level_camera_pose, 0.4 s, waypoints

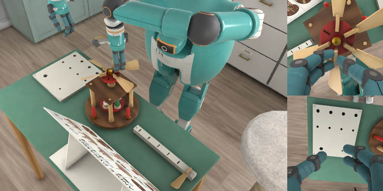R -301 733 997, 0 100 -1, 82 0 -57, 28, tips 0 -23 145, 12 22 146, -12 22 147. L -63 743 803, 4 100 -7, -27 8 96, 1, tips 0 10 145, 12 -9 146, -12 -8 147. Base. Camera 976, 3 75 66, 100 -4 0
R425683499500600499582500443028t500500500i500500500m500500500 L484686451504600493473508596001t500500500i500500500m500500500 B500500500

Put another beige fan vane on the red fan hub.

L484688451504600493472508596000t500490496i500507497m500508496
